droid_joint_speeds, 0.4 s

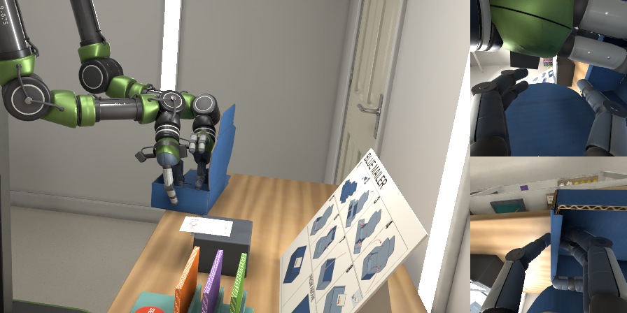R joints -31 6 85 -48 -105 -62, 490 -104 36, 22 -14 -97, 1 99 -14, 5, tips 0 0 145, 12 23 146, -12 21 147. L joints -13 11 76 43 -73 -85, 540 -91 129, 6 -99 -11, 10 11 -99, 78, tips 0 55 145, 12 -40 146, -12 -40 147. Torso joints 697. Base. Camera 722 -1307 503, -7 96 -27, 99 10 9

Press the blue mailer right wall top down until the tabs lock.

[0.03, -0.03, 0.05, -0.03, 0.18, -0.18, 1.00, 0.000, -0.002, 0.004, 0.000, -0.002, 0.000, 0.000, 0.000, 0.000, 0.20, -0.11, 0.26, 0.01, -0.25, -0.05, 0.43, 0.000, -0.070, 0.012, 0.000, 0.000, 0.000, 0.000, 0.000, 0.000, 0.001, 0.000, 0.000, 0.000]
